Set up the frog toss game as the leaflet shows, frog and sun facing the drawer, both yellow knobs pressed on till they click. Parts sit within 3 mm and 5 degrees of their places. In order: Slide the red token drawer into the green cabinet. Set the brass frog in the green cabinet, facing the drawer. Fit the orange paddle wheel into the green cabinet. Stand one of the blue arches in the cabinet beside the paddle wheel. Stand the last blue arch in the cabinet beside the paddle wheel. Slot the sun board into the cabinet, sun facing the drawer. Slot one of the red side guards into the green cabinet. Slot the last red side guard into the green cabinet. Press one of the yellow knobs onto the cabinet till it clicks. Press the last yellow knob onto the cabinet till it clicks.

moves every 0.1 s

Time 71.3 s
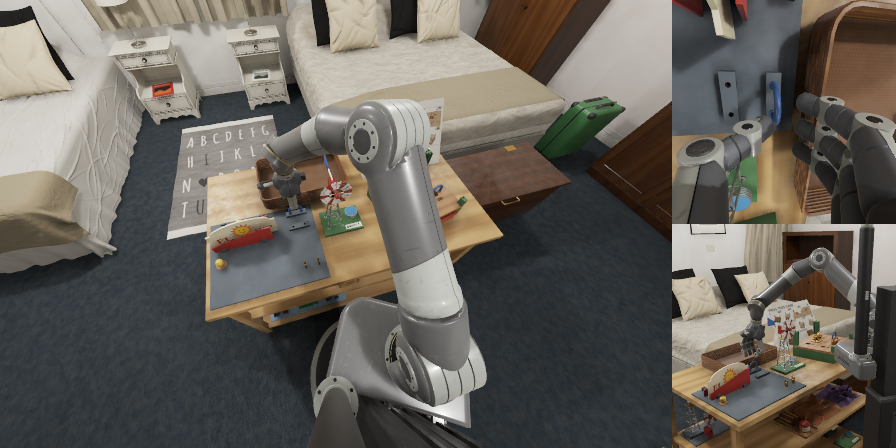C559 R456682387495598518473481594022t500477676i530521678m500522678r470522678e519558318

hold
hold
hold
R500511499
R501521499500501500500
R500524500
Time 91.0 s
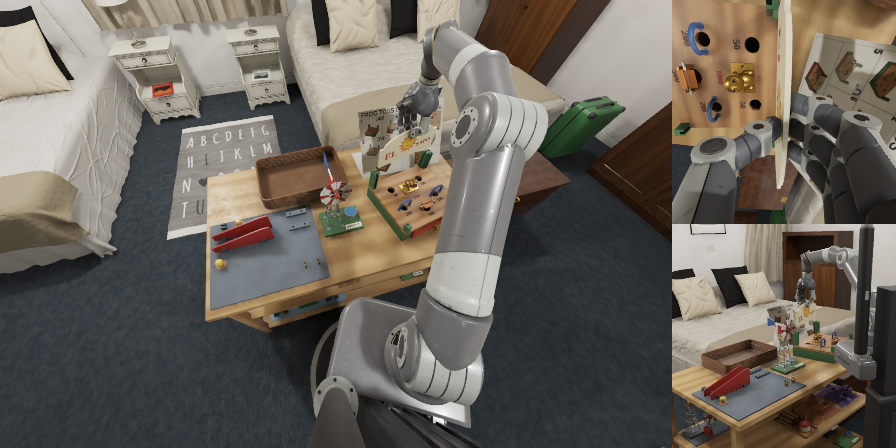C559 R570635428502599511455491589000t500488676i530511678m500510678r470511678e561559322

hold
hold
hold
R500502500501499500500
R500504501502499501500
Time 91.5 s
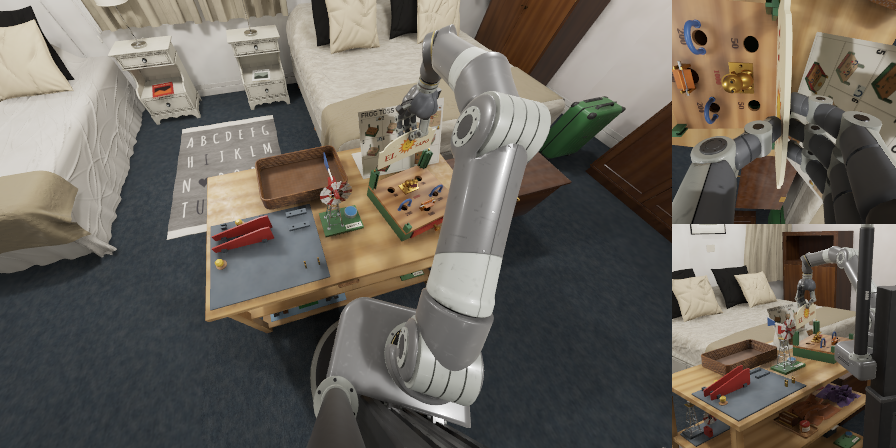C559 R570637428502599512454490588000t500488676i530511678m500510678r470511678e562559321

R500503500
R501501500
R501504500
R501508500
R500510499
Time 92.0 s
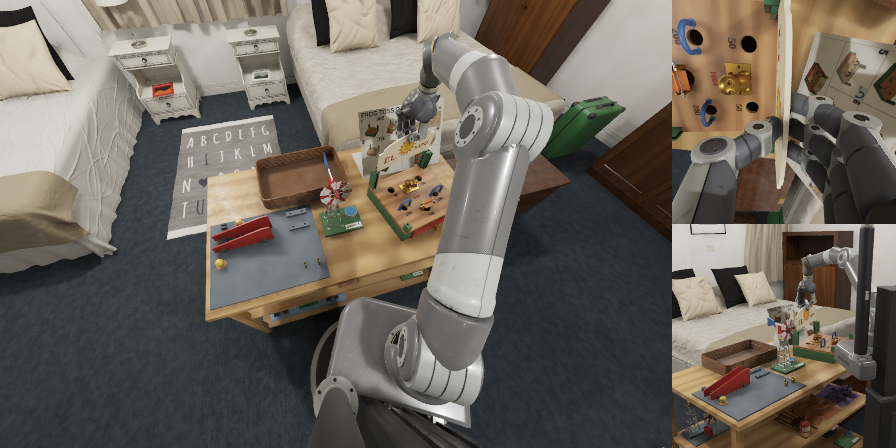C559 R570640428501599513454489588000t500488676i530511678m500510678r470511678e562559321

R499509499499500502500
R501508501498500504500
R505509502498500504500
R504512502498500503500
R502515501499500502500
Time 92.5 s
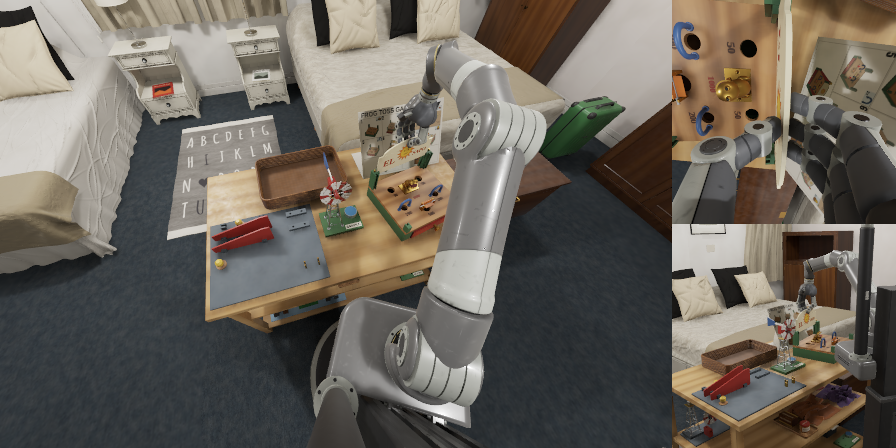C559 R571646429496599510455489589000t500488676i530511678m500510678r470511678e565563324

R501521501t500528484m500481491r500485493
R501525500
R500527500
R500526500
R500521499
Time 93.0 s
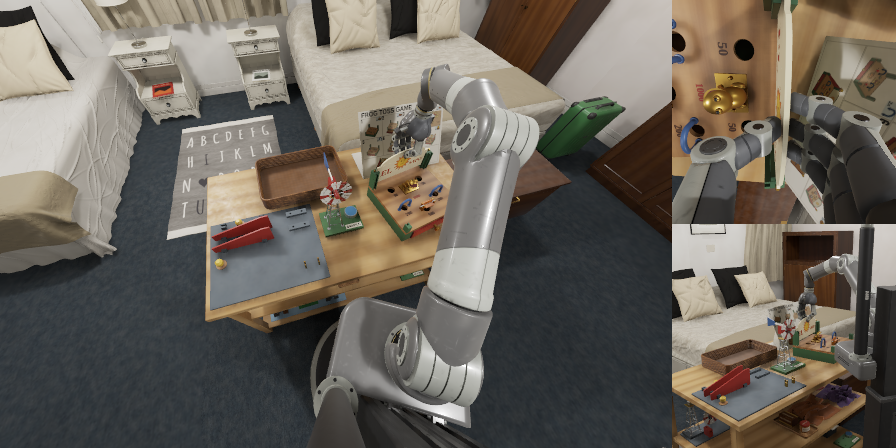C559 R571660429495599509455489589000t500488676i530511678m500510678r470511678e566567326

R501514500
R500506500
R500501500
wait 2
Rt500515493i500493497m500490496r500492497
Rt500501500i500499500m500499500r500499500
Rt500498500i500501500m500501500r500501500
Rt500498500i500503500m500503500r500503500
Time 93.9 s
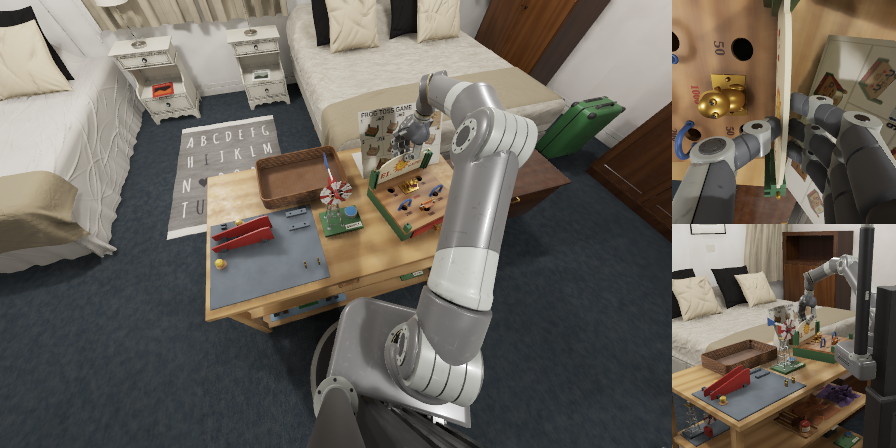C559 R571663429495599510455489589003t500485677i530512678m500511679r470512678e567568327

Rt500497499i500504499m500504499r500504499
Rt500493499i500508499m500509499r500508499
Rt500490500i500509500m500510500r500509500
Rt500492500
Rm500504500
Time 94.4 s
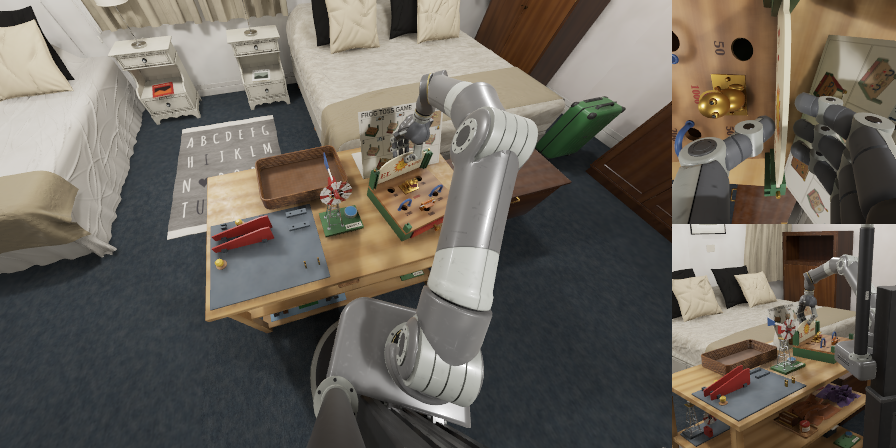C559 R571663429495599510455489589021t500477676i530521678m500522678r470521678e567568327

Rm500501500
R500495499
R500485500
R497476499t500501500i500499500m500499500r500499500
R492473497
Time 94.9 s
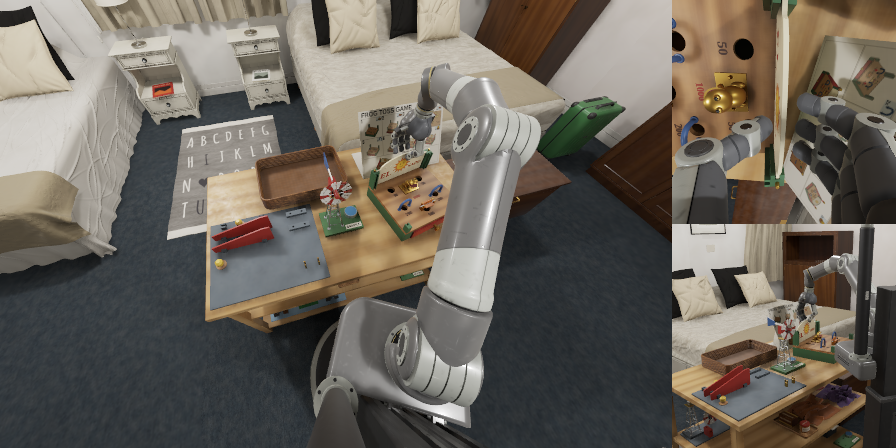C559 R571657429495599510455489589024t500475676i530522678m500523678r470522678e566566326

R481471492500501499500
R467470486
R454470481500501498500
R449472479500502498500
R447474479500502498500
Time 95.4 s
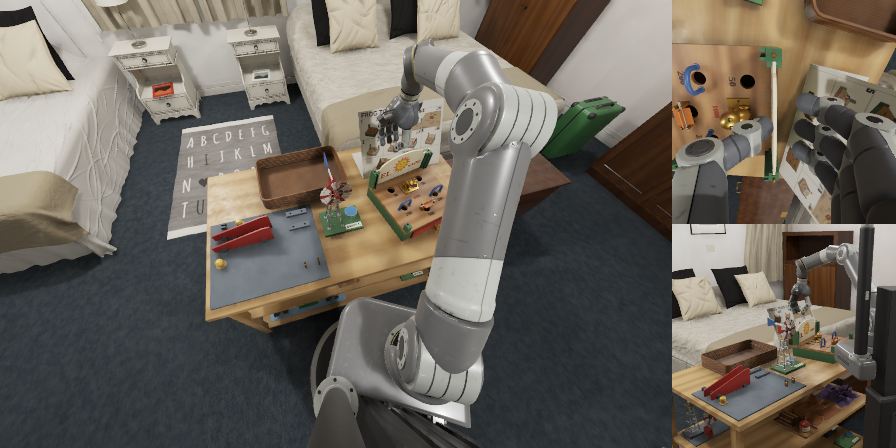C559 R551641421498599511457489590023t500476676i530521678m500522678r470521678e556552317

R446476478499501498500
R445477477499501498500
R445478478500502498500
R445480478500502498500
R444483477499502498500
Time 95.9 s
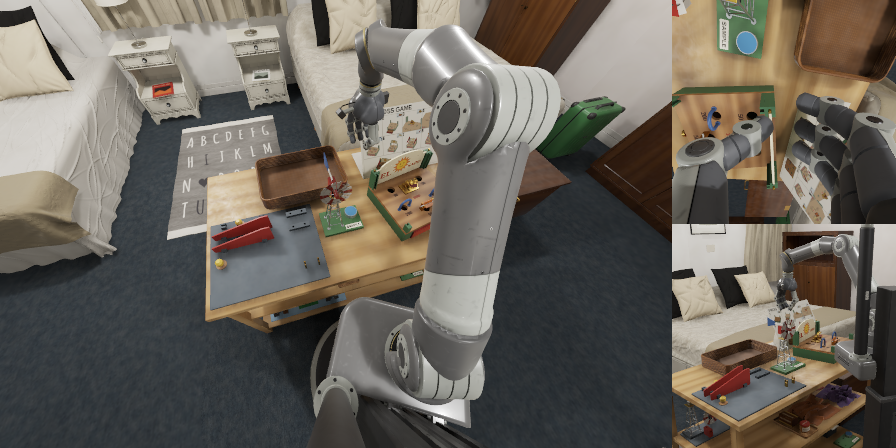C559 R521628409503599511460491591022t500476676i530521678m500522678r470521678e542542307

R442486477500502498500
R442489477500502498500
R442493476500503497500
R442499477500503497500
R442507478500503497500
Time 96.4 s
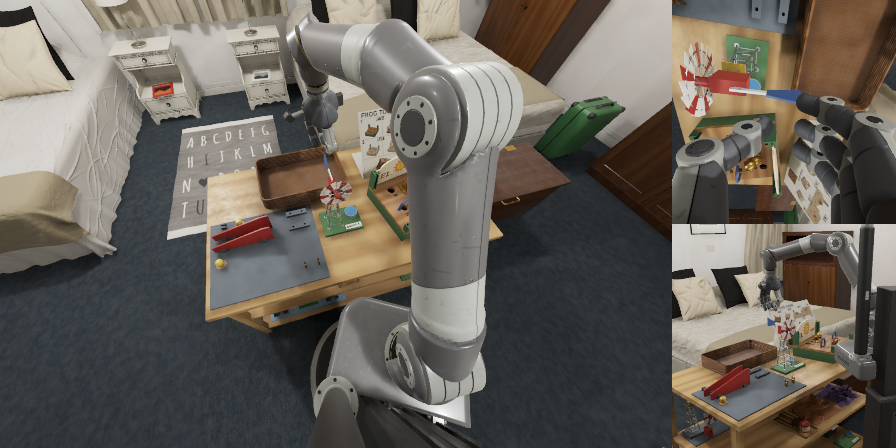C559 R489623396508599511464492593022t500476676i530521678m500522678r470521678e529541302

R443515477500503497500
R445521478501502497500
R447525479501502498500
R449530480501502498500
R451533480500501498500e472519508
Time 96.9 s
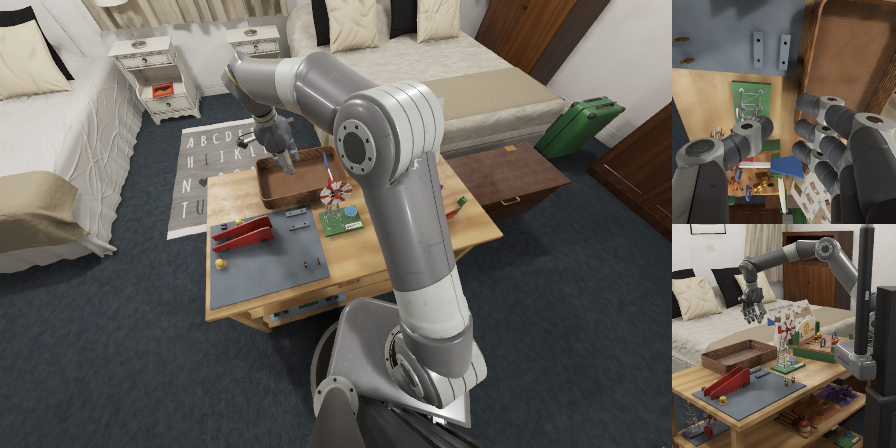C559 R458636384515598512468493595022t500476676i530521678m500522678r470521678e512547304

R451535480500501498500e471522509
R452536481501502499500
R452537481501501499500
R453537481501501499500
R455538482501501499500
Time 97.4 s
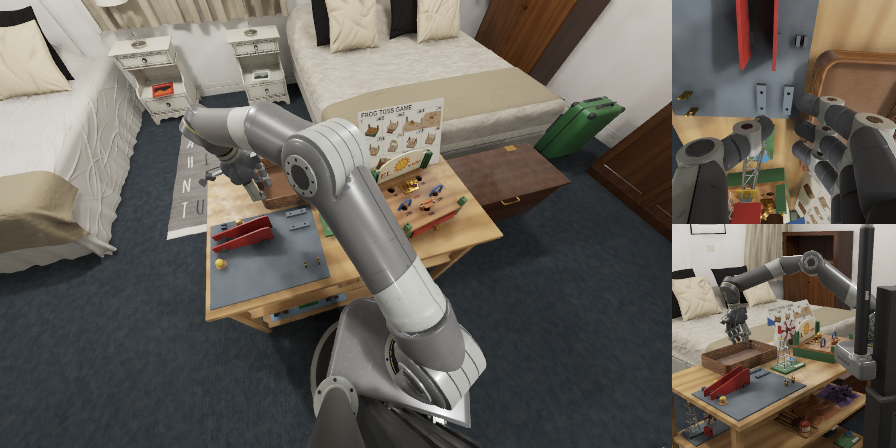C559 R431656373519597512471494595022t500476676i530521678m500522678r470521678e494562307

R455539482501501499500
R457538484501501499500
R461536485501501499500
R470530488
R481522492
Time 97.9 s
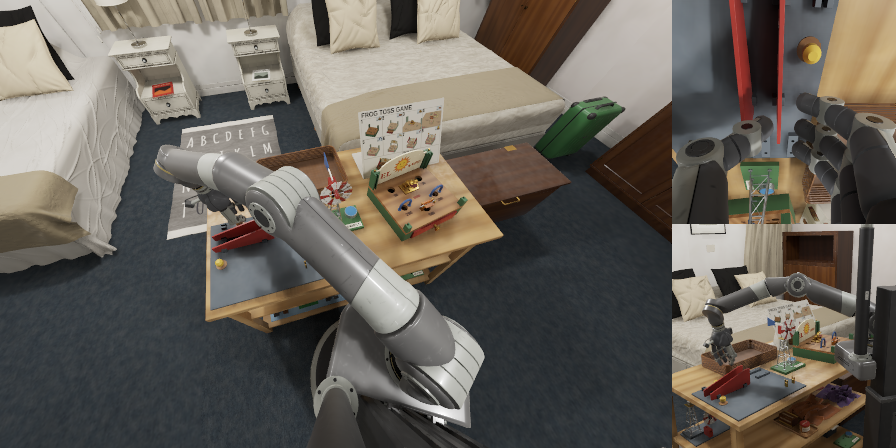C559 R410676365522597512473494596022t500476676i530521678m500522678r470521678e476583306

R490513496500500501500
R497505499
R500501500
hold
hold
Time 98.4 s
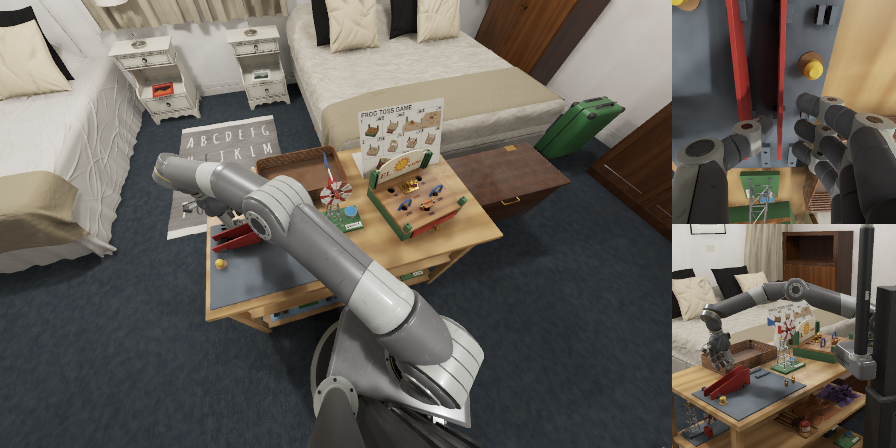C559 R407680364521597512473494596022t500476676i530521678m500522678r470521678e473587306

R500507501
R501515501
R501522500
R501523500
R500520499
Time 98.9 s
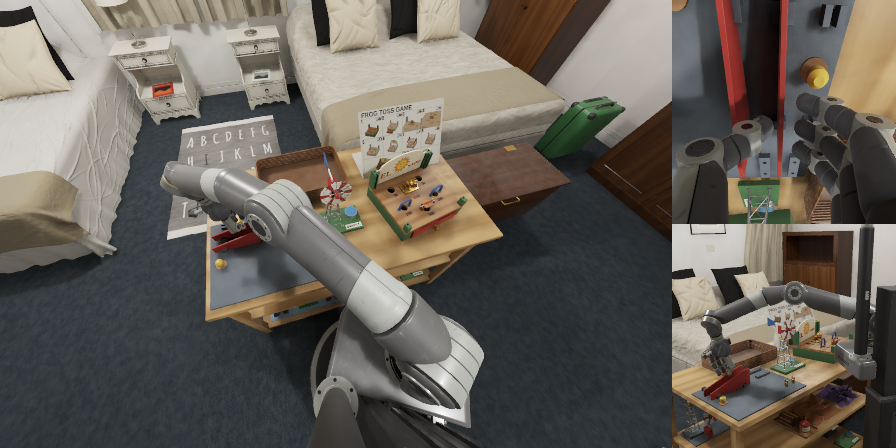C559 R407688364522597512473494596022t500476676i530521678m500522678r470521678e473591307

R500514500
R500508500
hold
R500499500501500500500
Rt500504500i500497500m500496500r500496500
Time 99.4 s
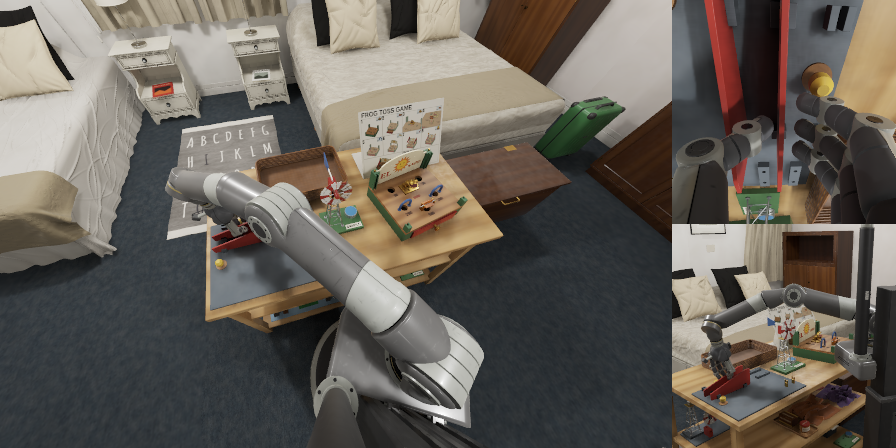C559 R407692364522597513473494596022t500476676i530521678m500522678r470521678e472593307

Rt500505500i500496500m500495500
Rt500505500i500496500m500495500r500495500
Rt500505500i500496500m500495500r500495500
Rt500505500i500496500m500495500r500496500
Rt500505500i500496500m500495500r500495500
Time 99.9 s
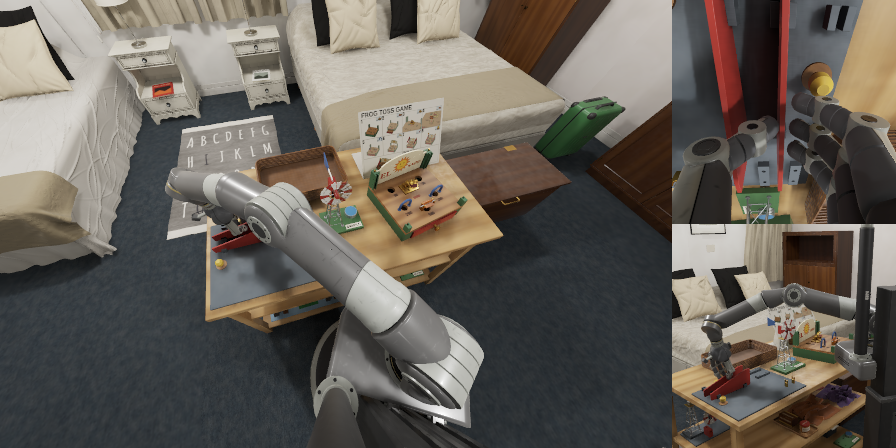C559 R407692364522597513473493596009t500482676i530516678m500515678r470515678e472593307

Rt500505500i500496500m500495500r500495500
Rt500505500i500496500m500495500r500495500
Rt500499500i500496500m500495500r500501500
Rt500499499i500495500m500500499r500501499
Ri500495500m500500499
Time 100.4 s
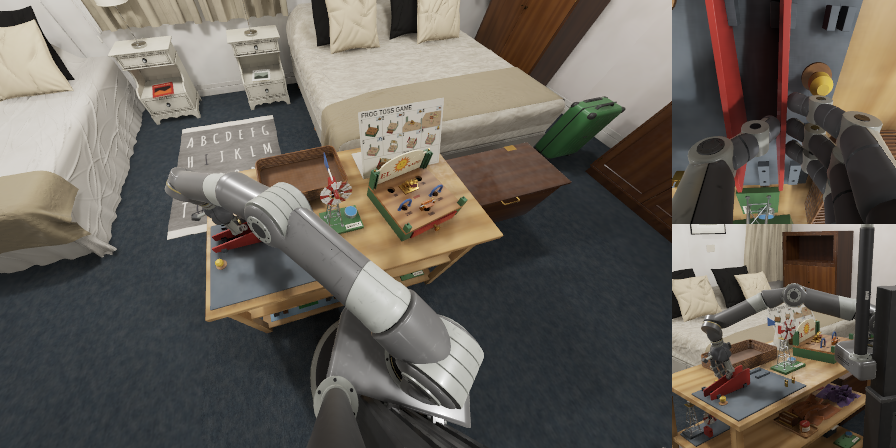C559 R407692364522597513473493596004t500484676i530511678m500511679r470513678e472593307

Rt500508497i500499499m500496498r500496499
Rt500520492i500494496m500489496r500490497
Rt500529486i500489494m500484494r500485495
Rt500530484i500486493m500483493r500484493
hold
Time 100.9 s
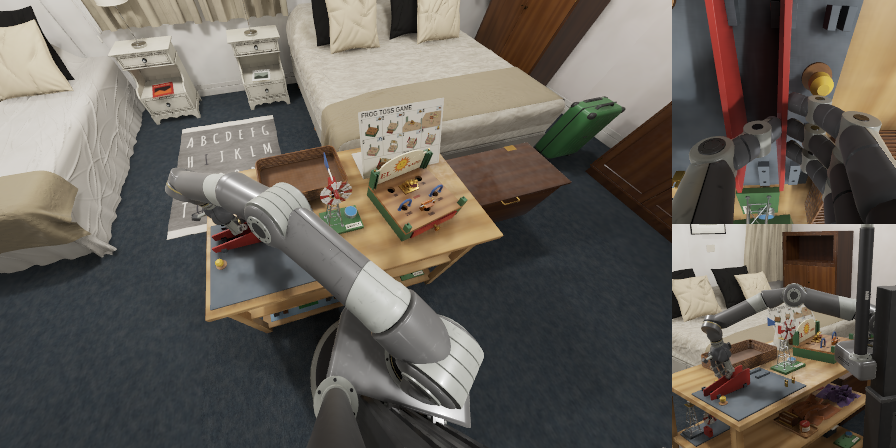C559 R407692364522597513473493596000t500487675i530510677m500510678r470511678e472593307

Rt500528485
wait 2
R500490500
R502478500
R507466502499499500500
R514457503499497500500
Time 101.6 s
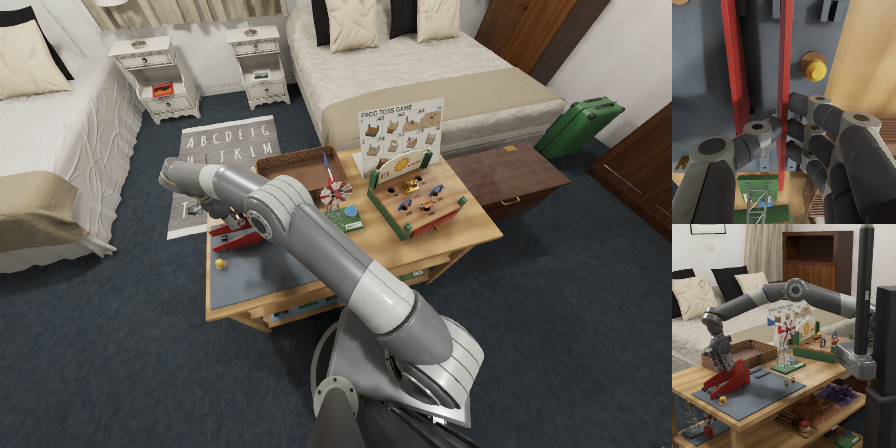C559 R409681365521597513471494596000t500487675i530510677m500510678r470511678e474587306

R522453505499495501500
R527452506499494501500
R530454508498493501500e531461501
R531455508498492500500t500527485m500482492r500484493e532465500
R532456508498492500500
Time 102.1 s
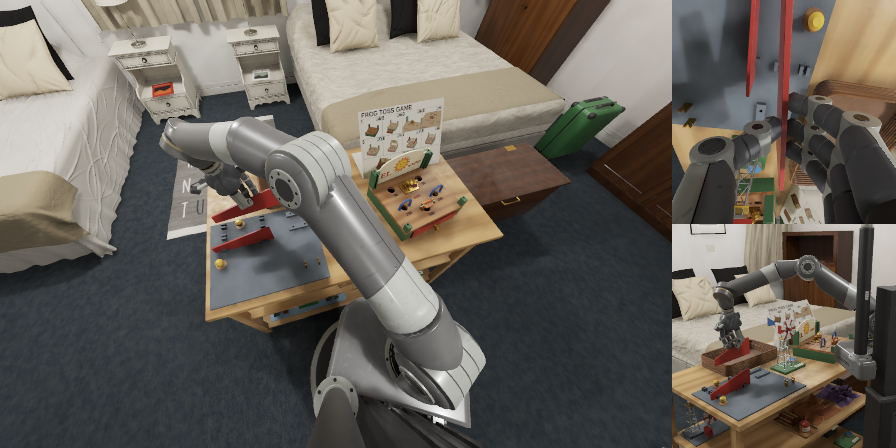C559 R424655368517598514459495591000t500487675i530510677m500510678r470511678e489564305

R533456507498492500500
R534456508499492500500
R534457509499492500500
R534457509498492501500
R535458509498491501500
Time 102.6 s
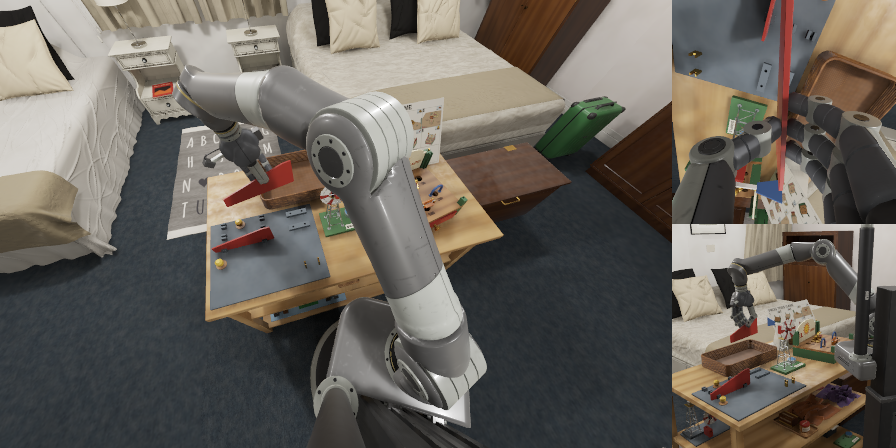C559 R443631373513598514444496583000t500487675i530510677m500510678r470510678e506548301

R537460509499491500500
R539462509499491500500
R540464510499490501500
R543466511499490501500
R545470511499489500500
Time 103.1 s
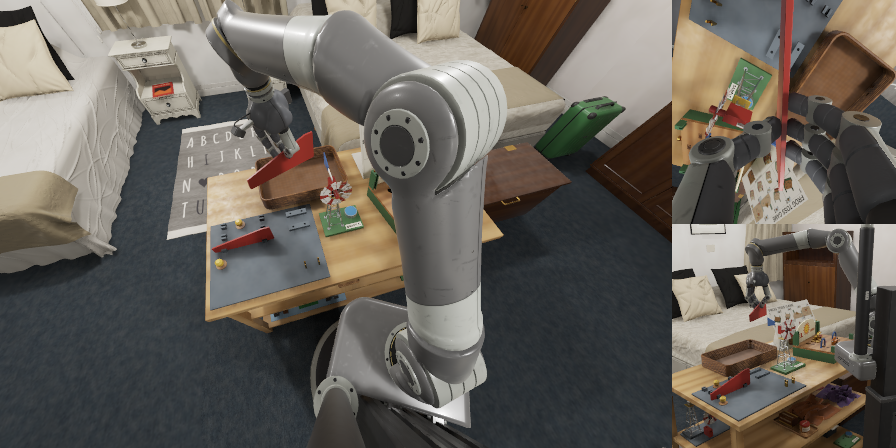C559 R465611378508599515429495571000t500487675i530510677m500510678r470510678e522537294

R547474511499489500500
R549480512499488501500
R552484513500488501500
R553491513500488501500
R553498512500487500500
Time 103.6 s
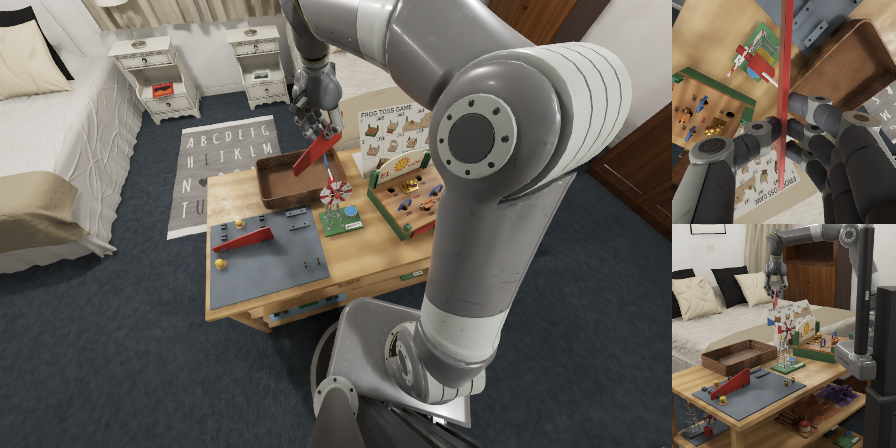C559 R493603385503599516415494552000t500487675i530510677m500510678r470510678e535531287

R553506512500487500500
R552511512500488501500
R552514513500488501500t500527486i500486494r500483492
R551516513500488501500
R551518512501488501500
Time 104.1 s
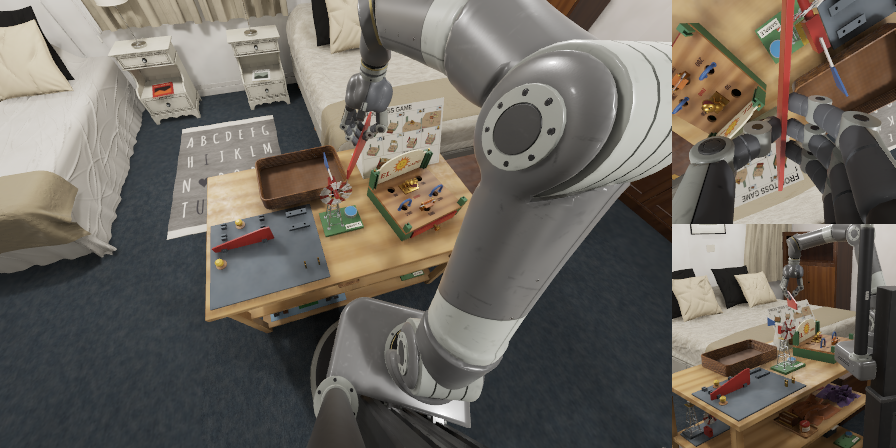C559 R522610392497599516405492530000t500487675i530510677m500510678r470510677e545530285

R551518512501488500500
R551518512501488500500
R550518514502488501500
R551518514502488501500
R550518513502488501500
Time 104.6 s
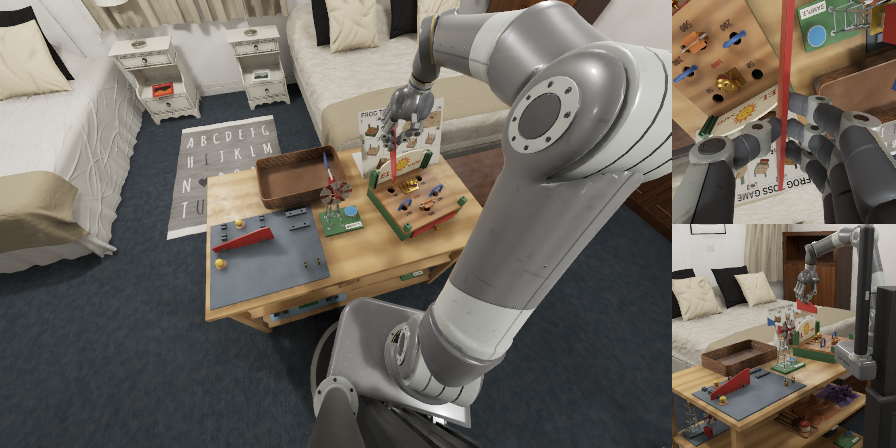C559 R550620399491598517401490507000t500487675i530510677m500510678r470510677e555533290

R550518514502489501500
R550518514502489500500
R550518515502488500500
R550519515502488501500
R550519514502489501500t500526486m500481491
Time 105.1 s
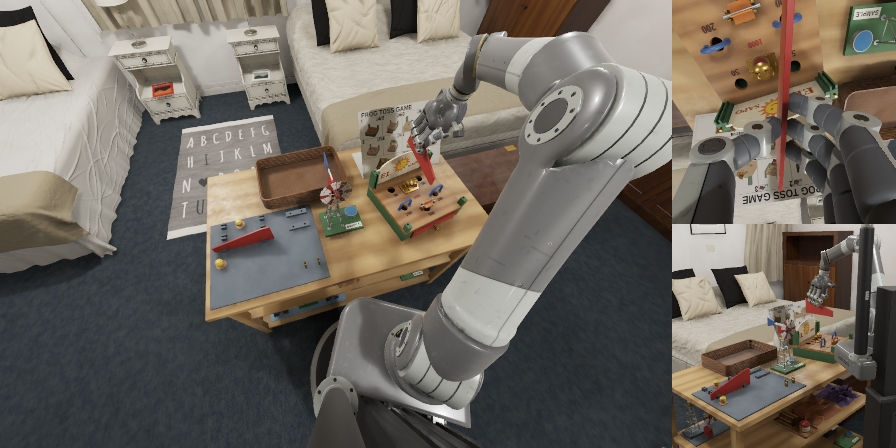C559 R578631407485597517402488484000t500487675i530510677m500510678r470510677e569541299

R550519515503489500500
R549519515503489500500
R548520515503489501500
R548521515503489501500
R547521514503489500500
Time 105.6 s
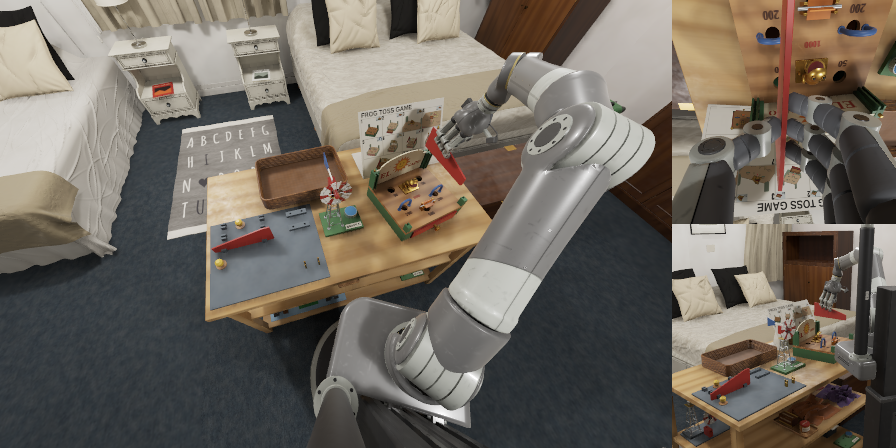C559 R605642415480596518408488463000t500487675i530510677m500510678r470510677e586557309

R539519512503491500500
R529518509502494500500
R515515505502497500500
R506512502501499499500
R501507500
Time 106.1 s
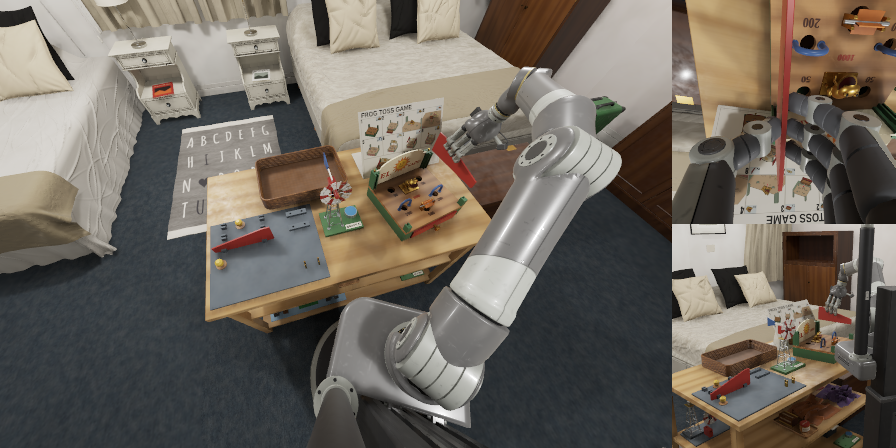C559 R616651419478596519412489455000t500487675i530510677m500510678r470510677e594570315

hold
hold
hold
R500500499501499500500
R500502500501498500500
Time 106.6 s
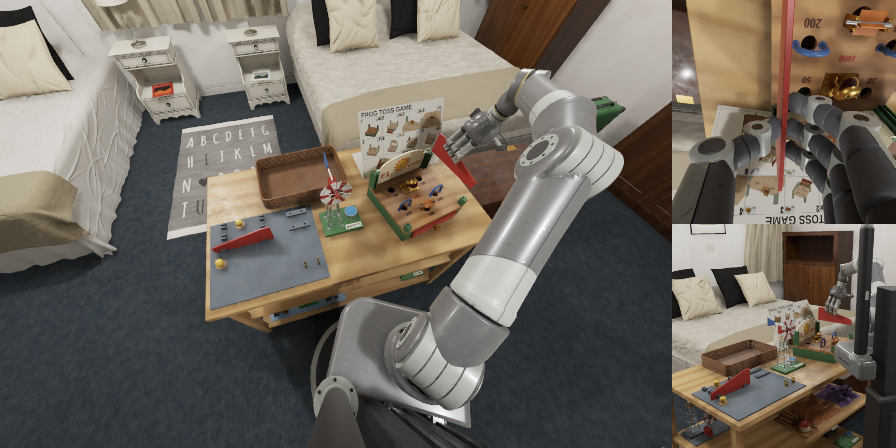C559 R616651418478596519412490454000t500487675i530510677m500510678r470510677e594570315

hold
R500502500
R500506500
R500511499
R499516500
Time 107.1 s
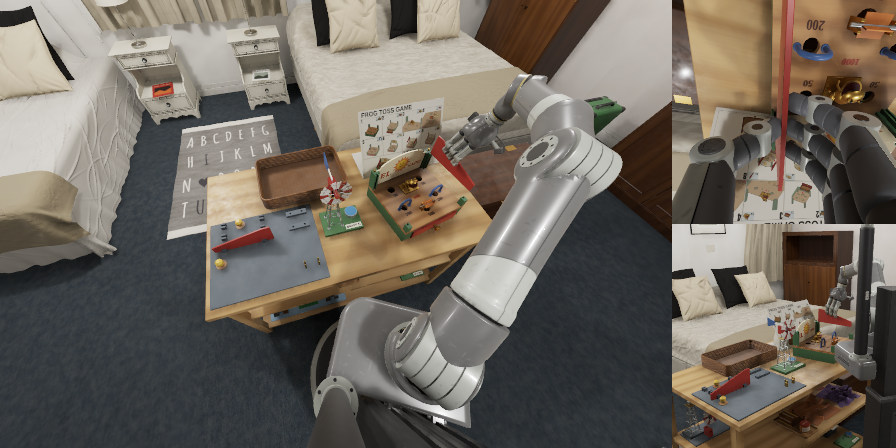C559 R616655418478596519412489453000t500487675i530510677m500510678r470510677e594571315

R499520502
R499521502
R499520501501500500500t500525487
R499517501
R499516501
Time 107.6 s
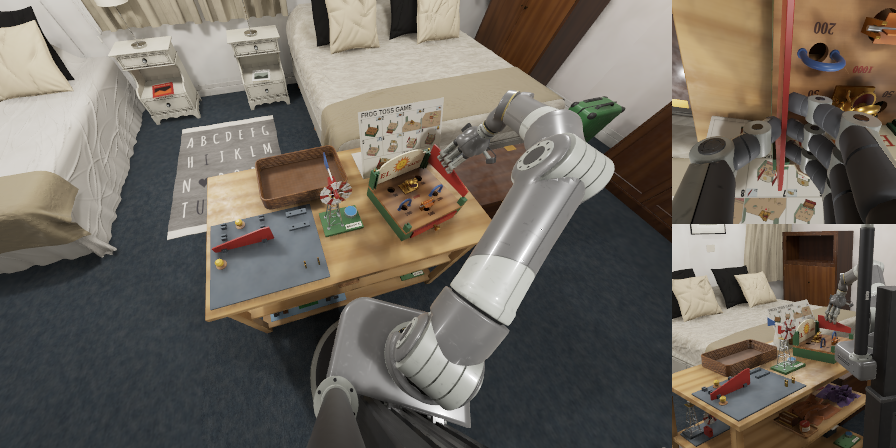C559 R616666419478596520412490453000t500487675i530510677m500510678r470510677e596574317

R500518501
R500520500
R499518500
R499513500
R499507500
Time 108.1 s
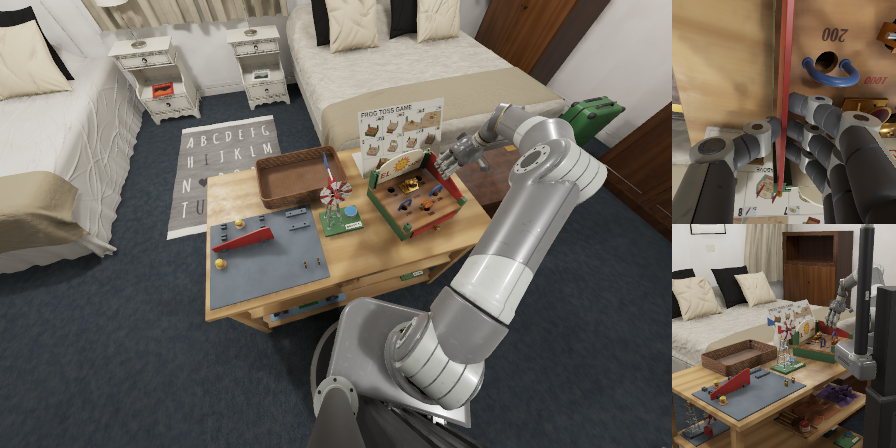C559 R616675419478595520412490453000t500487675i530510677m500510678r470510677e597578317

hold
R500500501m500480490r500482491
hold
R500499500
R500492500
R500484500
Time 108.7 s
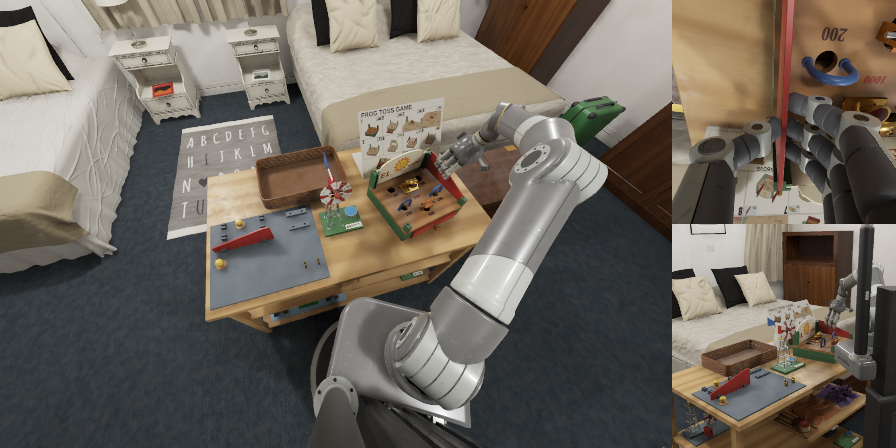C559 R616673419478596520412490453000t500487675i530510677m500510678r470510677e597577317

R500479500
R500479500
R500479500
R499480500
R499479500
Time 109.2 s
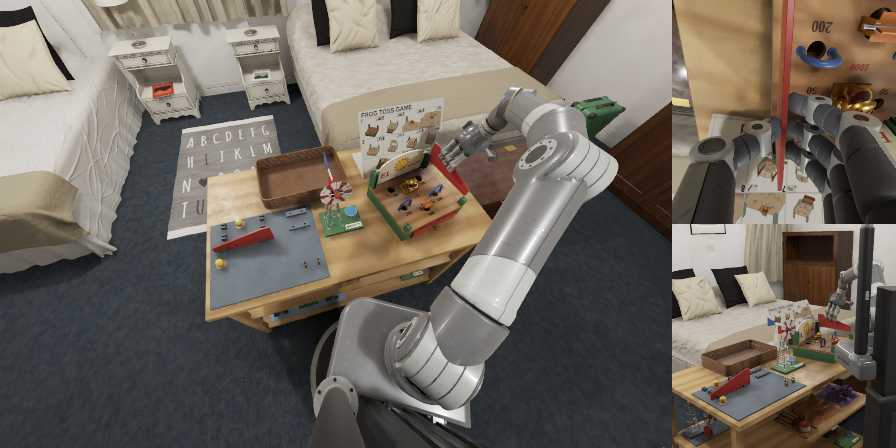C559 R616661419478596520412490453000t500487675i530510677m500510678r470510677e596573316

R500479500
R500479500
R500481500
R500486501499500500500
R500493501498500500500
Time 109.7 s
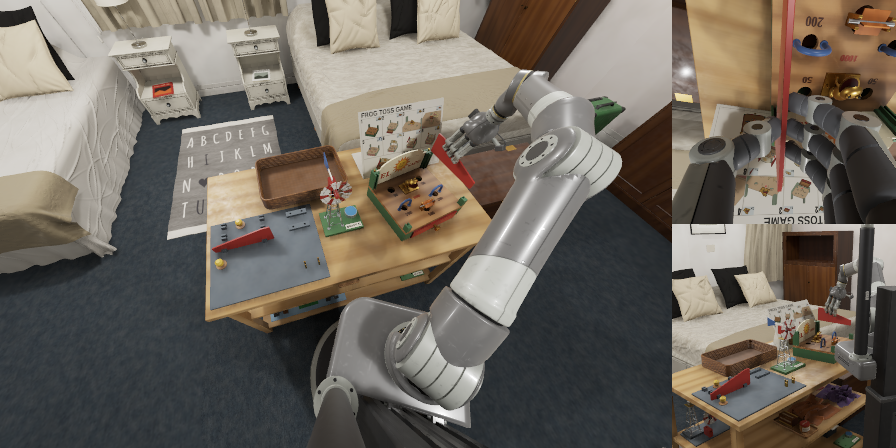C559 R616652419478596519412489453000t500487675i530510678m500510678r470510677e594570315

R500498501
hold
hold
hold
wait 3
R500501500
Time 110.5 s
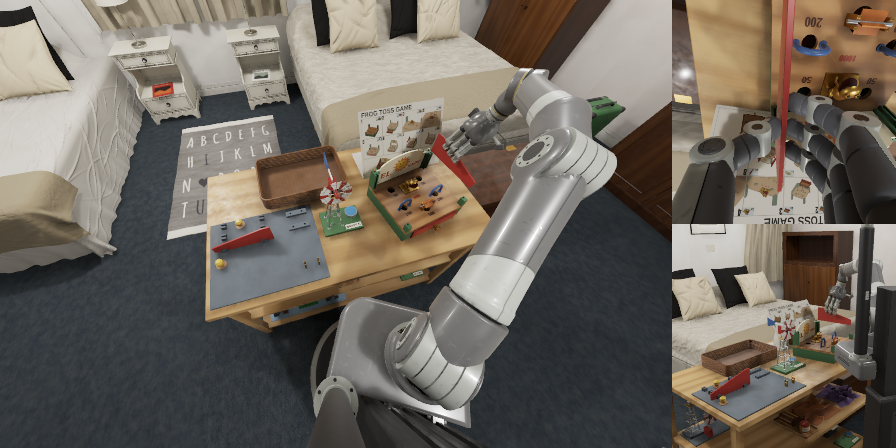C559 R616652419478596518412489453000t500487675i530510678m500510678r470510677e594571316

hold
Rt500525488
hold
hold
R500501498500500499500
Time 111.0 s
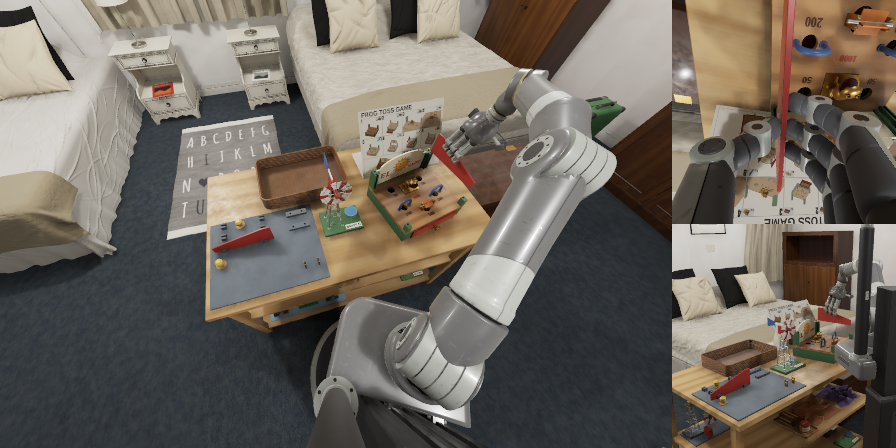C559 R616652419478596518412489453000t500487676i530510678m500509678r470509677e594571316

R500502497
R500501498501500499500
R501502499
R500506499
R500511500
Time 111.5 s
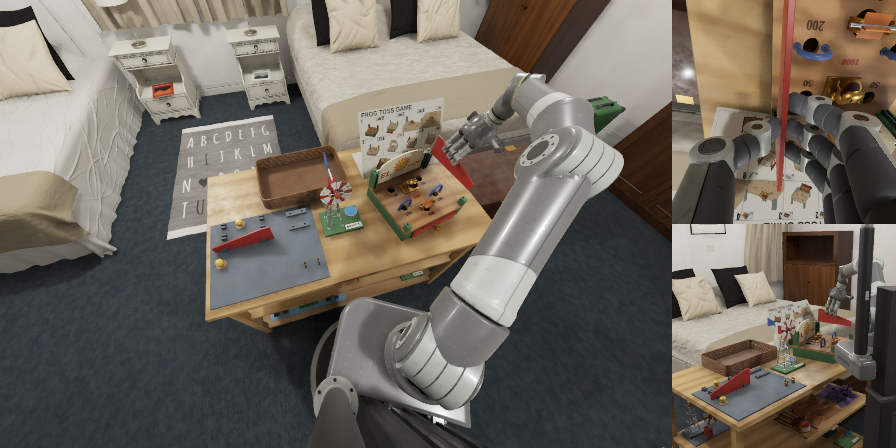C559 R616654419480596519412491453000t500487676i530510678m500509678r470509677e594570315

R500516501
R500520502
R499521502
R499520501
R499517501
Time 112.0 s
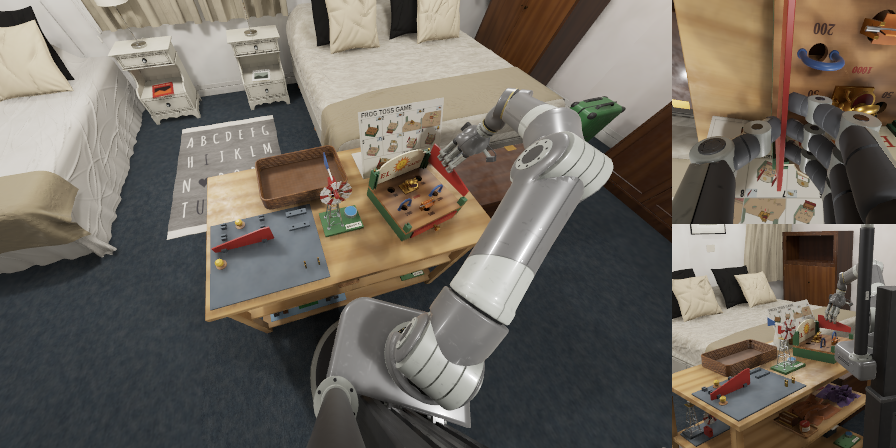C559 R616665419480596519412491453000t500487676i530510678m500509678r470509677e595574317

R499516501
R499518500
R500520500
R500518500
R500513500
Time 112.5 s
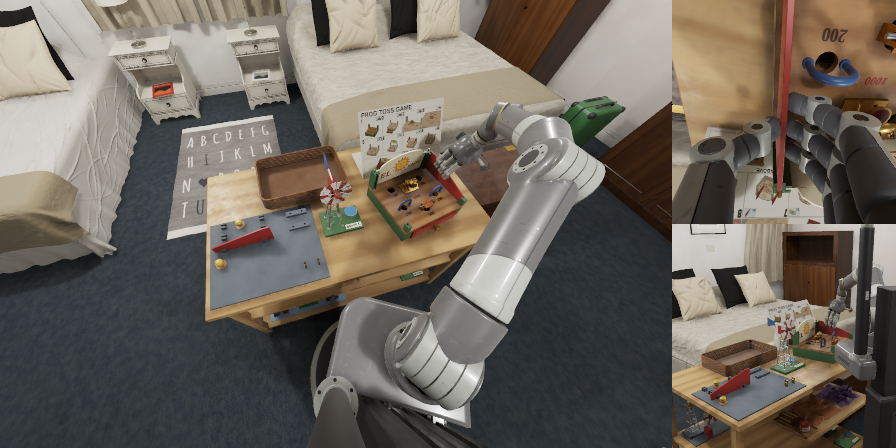C559 R616675419480596519412491453000t500487676i530510677m500509678r470509677e597577318

R499507500500500500500
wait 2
Rt500519492i500490496m500485493r500487494
Rt500506498i500497499m500495498r500495498
Rt500499500i500501500m500501500r500501500
Rt500498500i500502500m500502500r500502500
Rt500497500i500503500m500503500r500503500
Rt500496500i500504500m500504500r500504500
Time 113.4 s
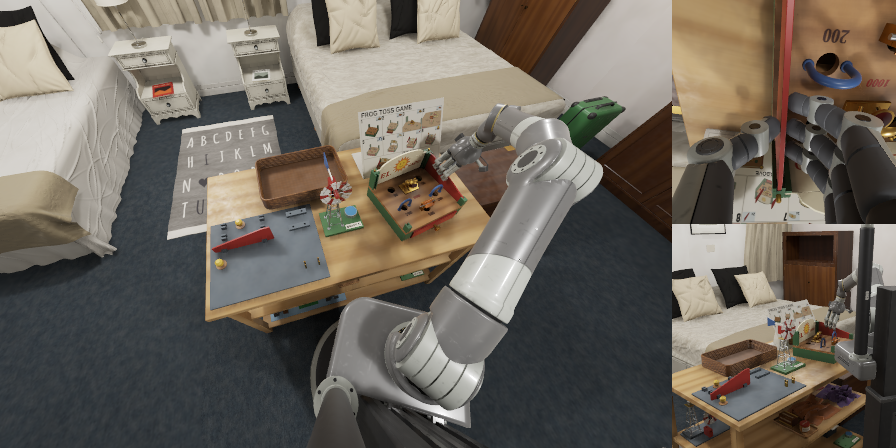C559 R615676419480596519412491453005t500484676i530512678m500512678r470512678e597578318

Rt500491499i500509500m500510500r500509500
Rt500493499
Rt500495500i500506500
hold
R500498500
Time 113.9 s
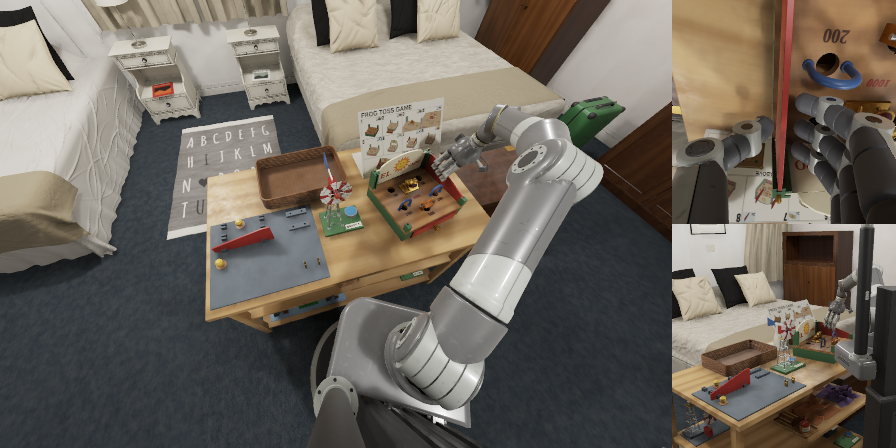C559 R615676419480596519412491453022t500476676i530521678m500521678r470521678e597578318

R500490500i500501500
R500482500
R499481498r500501500
R495485496499501500500
R486490488499503500500
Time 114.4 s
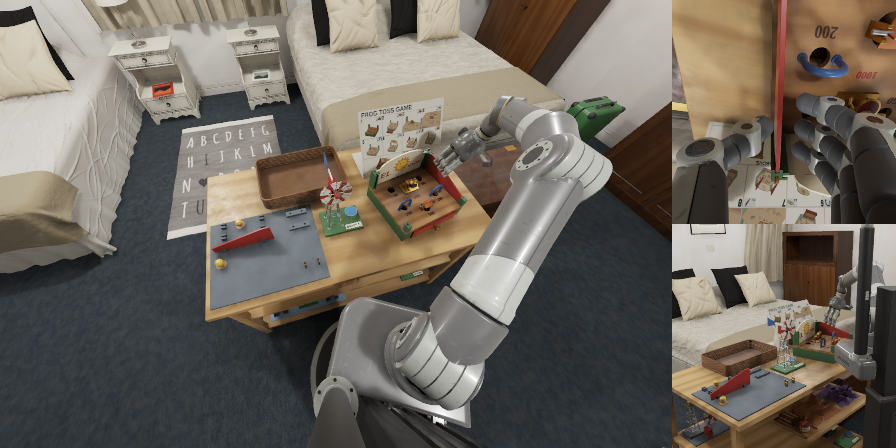C559 R615668418480596519412491454023t500476676i530521678m500522678r470521678e595574316

R476494480499506500500
R466497471498509500500
R459499465497510499500
R454501461497511499500
R452502459497512500500
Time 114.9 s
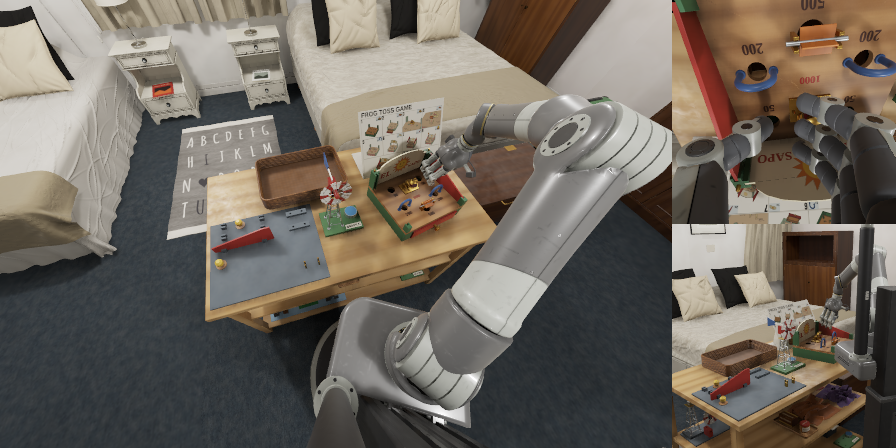C559 R595667402484597519405491469023t500476676i530521678m500522678r470522678e586553305

R452504458497512500500
R453505458497512500500
R452504459497512500500
R452504459497513499500
R451505459497514499500
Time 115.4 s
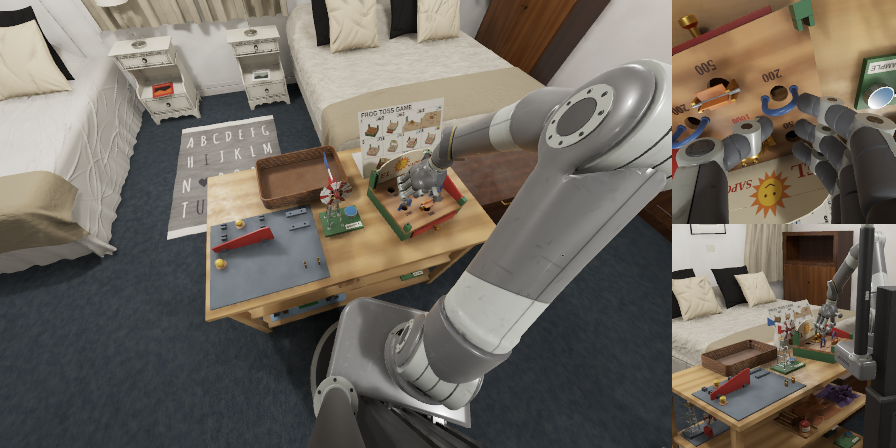C559 R569669379490598518401491494023t500476676i530521678m500522678r470522678e568537292

R451506459497514500500
R452506459497515500500
R453506460498516499500
R453506462498516499500
R455507463498517499500
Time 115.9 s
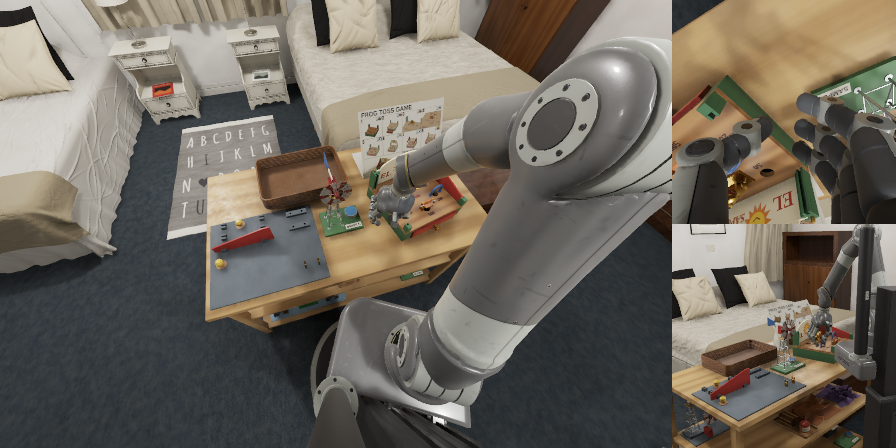C559 R542673357497598517403493524023t500476676i530521678m500522678r470522678e550529282

R458507467498517499500
R459506472499517499500
R458506475499517499500
R455505480499516499500
R453504484500515499500
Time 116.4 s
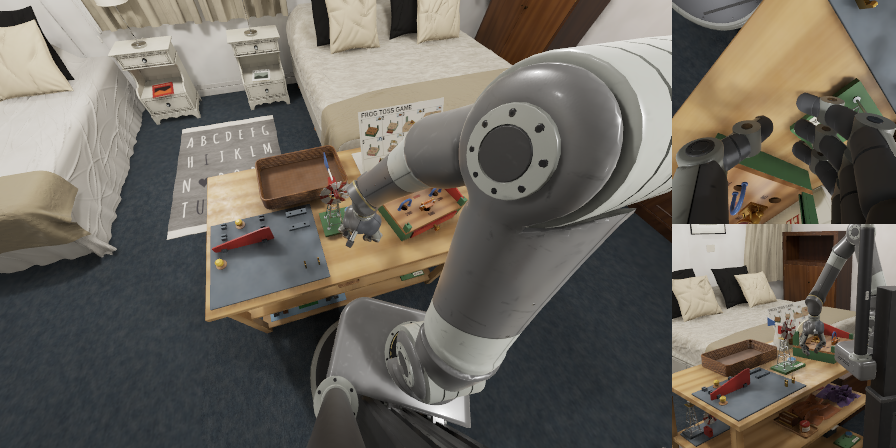C559 R518676342505599515415496553023t500476676i530521678m500522678r470522678e536528278

R448503489500515499500
R441503493500515500500
R437502498500515500500
R436501500501514499500
R437500503501513499500e462515510
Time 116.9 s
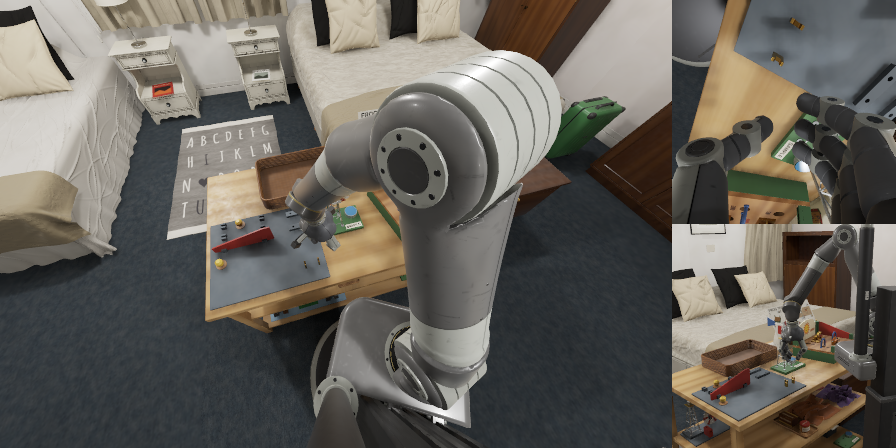C559 R486677339511598514433497575023t500476676i530521678m500522678r470522678e520533282

R437500506501512499500
R437500508501511500500
R438499510501510500500
R439499510502510500500
R438500510502510500500
